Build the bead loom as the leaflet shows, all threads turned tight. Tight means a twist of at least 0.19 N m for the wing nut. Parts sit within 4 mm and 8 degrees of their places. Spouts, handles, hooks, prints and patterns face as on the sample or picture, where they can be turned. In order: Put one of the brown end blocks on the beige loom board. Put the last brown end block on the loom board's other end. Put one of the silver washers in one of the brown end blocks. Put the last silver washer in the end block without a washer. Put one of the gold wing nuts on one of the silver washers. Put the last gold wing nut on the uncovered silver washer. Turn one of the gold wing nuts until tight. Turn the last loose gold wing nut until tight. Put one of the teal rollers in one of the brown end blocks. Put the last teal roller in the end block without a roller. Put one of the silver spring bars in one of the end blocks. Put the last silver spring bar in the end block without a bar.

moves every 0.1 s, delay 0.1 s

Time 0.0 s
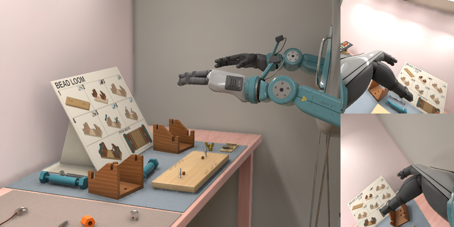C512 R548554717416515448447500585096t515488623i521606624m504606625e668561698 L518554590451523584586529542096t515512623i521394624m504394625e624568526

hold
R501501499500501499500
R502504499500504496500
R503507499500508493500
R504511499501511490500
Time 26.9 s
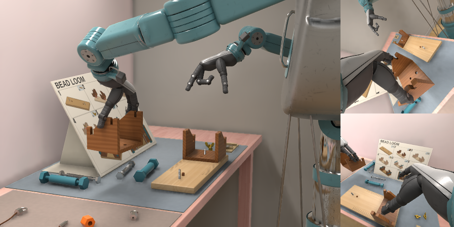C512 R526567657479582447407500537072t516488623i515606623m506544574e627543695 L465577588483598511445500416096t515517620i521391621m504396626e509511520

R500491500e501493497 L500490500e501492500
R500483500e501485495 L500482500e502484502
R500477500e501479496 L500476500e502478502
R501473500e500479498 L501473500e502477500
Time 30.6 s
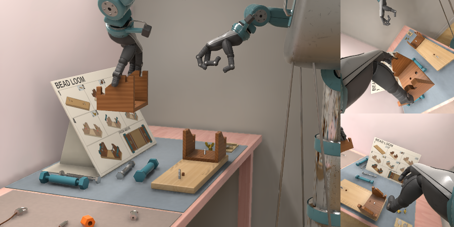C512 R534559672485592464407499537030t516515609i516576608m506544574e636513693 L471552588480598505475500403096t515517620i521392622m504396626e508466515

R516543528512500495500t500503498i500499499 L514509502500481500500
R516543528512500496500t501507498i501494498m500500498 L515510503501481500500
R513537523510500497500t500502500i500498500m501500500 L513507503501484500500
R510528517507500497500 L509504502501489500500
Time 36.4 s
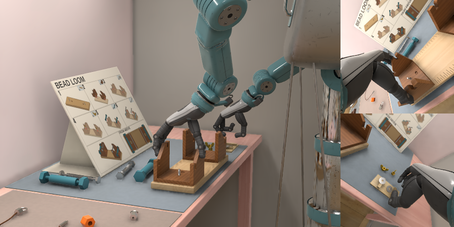C512 R549615699500600500407500536017t517525606i517570607m506544574e627521681 L504601600493598481593499463096t515517620i521392622m504397626e524504545

L500500500t499494502i500507503m500507501
Lt499500500i500500501m500501500
Lt500501499i500499499m500499500
Lt500501499i500500499m500498499
L500500500t500501499i500500499m500498499
Lt500502498i500498498m500497498
Lt500505497i500492495m500490494
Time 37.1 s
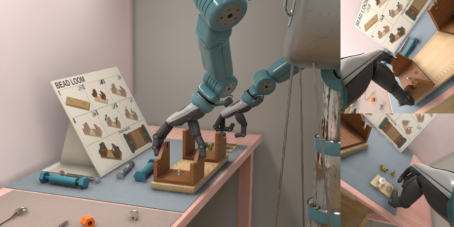C512 R549615699500600500407500536017t517525606i517570607m506544574e627521681 L504601600493598481593499463096t515520618i521389620m504394625e524504545

Lt497504497i500492495m500489493
Lt500502499i500494497m500491495
Li500499500
Li500501502
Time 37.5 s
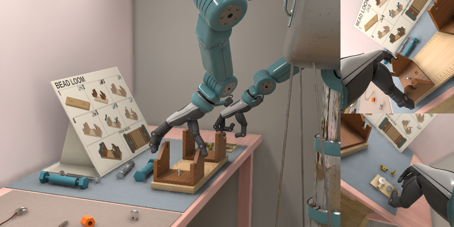C512 R549615699500600500407500536017t517525606i517570607m506544574e627521681 L504601600493598481593499463096t514524616i521382616m504383619e524504546

hold
Lm500499500
hold
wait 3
Re504503503 L500499500e496500498
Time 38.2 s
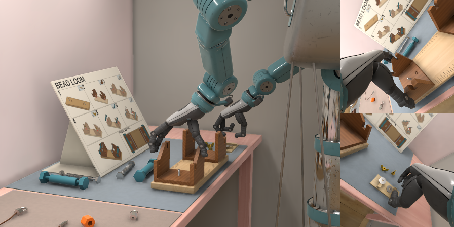C512 R549615699500600500407500536017t517525606i517570607m506544574e627521681 L504601600493598481593499463096t515524616i521383618m504382619e524504546

R500499500e506506504 Le494502497
Re508508504 L500500500500500499500e493503496
Re508508505 L499499500e493504495
Re509510506 Le492506494
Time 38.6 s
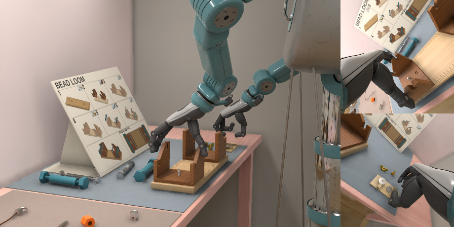C512 R549615699500600500407500536017t517525606i517570607m506544574e630524683 L504601600494598481593499463096t515524616i521383618m504382619e522505544

Re510511506 Le492507494
Re510512507 Le491508494
Re510513508 Le491509494
Re510514508 Le490510494
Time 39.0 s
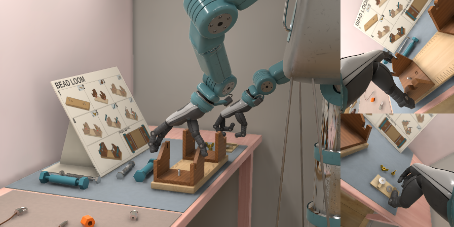C512 R549615699500600500407500536017t517525606i517570607m506544574e633527685 L504601600494598482593498463096t515524616i521383618m504382619e519507542

Re510515508 Le490510494
Re510515509 Le490511494
Re509515509 Le491512494
Re508514509 Le491511494
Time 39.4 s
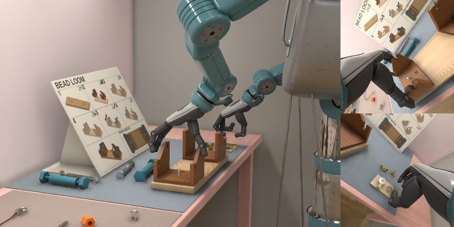C512 R549615699500600500407500536017t517525606i517570607m506544574e637533688 L504601600494598482593499463096t515524616i521383618m504382619e515512540

Re507514509 Le491511495
Re507514509 L500500500e491512495
Re506514509 Le492512496
Re505513509 Le492512496
